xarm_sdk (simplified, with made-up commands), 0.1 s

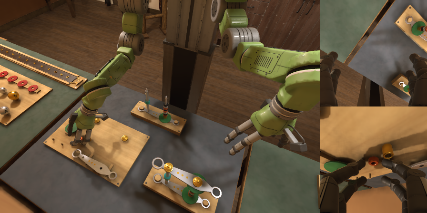R 596 -206 895, 48 -32 -82, 55 83 0, 28, tips 18 -22 146, 18 23 146, -18 22 146, -18 -22 146. L 421 395 1081, 0 0 -100, 59 -81 0, 126, tips 18 74 147, 18 -74 147, -18 -74 147, -18 74 147. Base. Camera 768 258 1540, -57 -28 -77, -45 89 1
right.set_servo_cartesian([595.6, -205.7, 895.1, 179.8, 35.1, 146.3])
right.set_gripper_position(191)
right.move_thumb(18.4, -21.7, 146.2)
right.move_index(18.4, 22.6, 146.3)
right.move_middle(-18.4, 21.9, 146.2)
right.move_ring(-18.4, -21.8, 146.1)
left.set_servo_cartesian([421.4, 394.7, 1080.9, 180.0, 0.1, 36.2])
left.set_gripper_position(850)
left.move_thumb(18.4, 74.0, 146.6)
left.move_index(18.4, -74.1, 146.5)
left.move_middle(-18.4, -74.1, 146.5)
left.move_ring(-18.4, 74.1, 146.5)
base.move(0.0, 0.0, 0.0)

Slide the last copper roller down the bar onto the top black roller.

right.set_servo_cartesian([594.9, -206.2, 893.5, 180.1, 35.0, 146.5])
right.set_gripper_position(143)
right.move_thumb(18.4, -18.7, 146.2)
right.move_index(18.4, 18.9, 146.3)
right.move_middle(-18.4, 18.6, 146.2)
right.move_ring(-18.4, -18.5, 146.1)
left.set_servo_cartesian([421.7, 394.7, 1080.9, 180.0, 0.1, 36.2])
